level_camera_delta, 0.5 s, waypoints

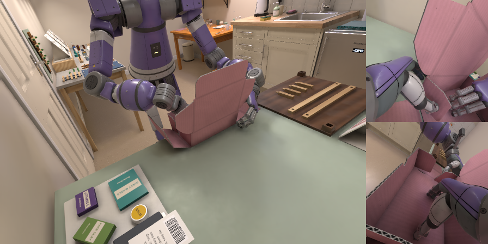R -9 465 630, 3 100 0, 91 -2 41, 94, tips 15 -7 124, 21 101 126, 4 102 125, -13 102 122. L 149 435 640, -84 47 -27, -36 -10 93, 70, tips 15 -3 124, 21 -88 126, 4 -88 125, -13 -89 122. Base. Camera 1261, -8 56 83, 99 14 0

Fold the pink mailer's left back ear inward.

R496510502500499503485t500504501m502494501r500499500 L500501499500500500497t500498501i500502500m500503500r500502500 B500500500
